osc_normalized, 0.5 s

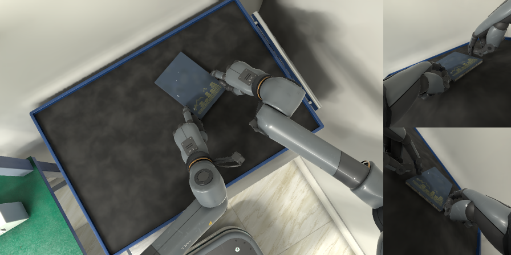R 682 -339 975, 12 -8 -99, 94 34 9, 0, tips 35 77 94, 29 110 121, 6 40 65, -13 38 60. L 628 -186 963, 21 -28 -94, -98 -11 -18, 0, tips 35 -78 94, 30 -110 120, 6 -40 65, -13 -38 59. Camera 508 -100 1926, 14 -8 -99, -52 -85 0

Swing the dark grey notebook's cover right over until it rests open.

[0.018, -0.028, -0.034, -0.022, -0.009, 0.002, 1.00, 0.000, 0.000, 0.000, -0.002, 0.009, -0.001, 0.000, 0.000, 0.000, 0.000, 0.000, 0.000, 0.000, 0.001, 0.000, 0.000, 0.000, 0.000, 1.00, 0.000, 0.000, 0.000, 0.000, 0.000, 0.000, 0.000, 0.000, 0.000, 0.000, 0.000, 0.000]
